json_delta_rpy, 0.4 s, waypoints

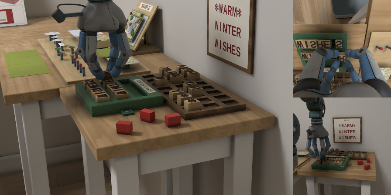R 484 -130 54, 0 0 -100, 76 65 0, 30, tips 0 -24 157, 24 0 157, 0 24 158, -24 0 157. Base. Camera 155 -1108 337, 38 86 -33, 91 -41 -4

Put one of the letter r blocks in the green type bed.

{"arm": {"position": {"x": -0.9, "y": -14.8, "z": -0.2}, "grip": 0.17, "thumb": {"thumb_x": 0.0, "thumb_y": 0.4, "thumb_z": 0.0}, "index": {"index_x": -1.2, "index_y": 0.0, "index_z": -0.4}, "middle": {"middle_x": 0.0, "middle_y": -1.6, "middle_z": -0.4}, "ring": {"ring_x": 1.6, "ring_y": 0.0, "ring_z": -0.7}}, "base": {"forward": 0.1, "left": 0.0, "turn_left": 0.0}}
